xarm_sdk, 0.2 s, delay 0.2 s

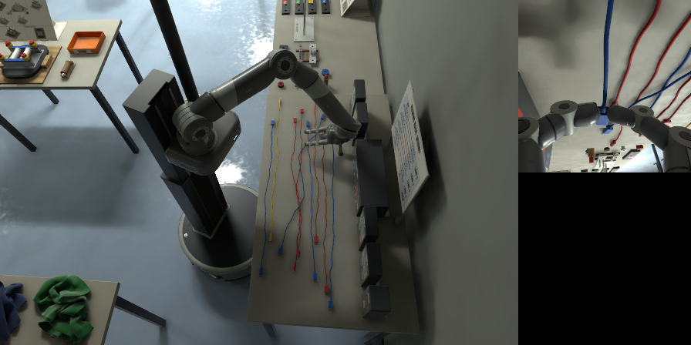R 470 443 59, -31 34 -89, -88 -46 12, 7, tips 0 -17 159, 30 124 157, 0 13 160, -30 125 157. Base. Camera 731 -588 1507, -30 42 -86, 89 45 -8
arm.set_servo_cartesian([469.7, 443.5, 59.2, 172.0, 26.2, -65.7])
arm.set_gripper_position(38)
arm.move_thumb(0.0, -17.2, 158.9)
arm.move_index(30.3, 124.5, 156.9)
arm.move_middle(0.0, 13.0, 160.5)
arm.move_ring(-30.3, 125.0, 156.7)
base.move(0.0, 0.0, 0.0)

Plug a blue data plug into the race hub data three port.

arm.set_servo_cartesian([470.0, 441.8, 61.9, 172.0, 26.1, -67.7])
arm.set_gripper_position(0)
arm.move_thumb(0.0, 1.8, 145.9)
arm.move_index(30.3, 126.3, 155.0)
arm.move_middle(0.0, -14.9, 140.9)
arm.move_ring(-30.3, 125.5, 156.3)
base.move(0.1, 0.0, 0.0)
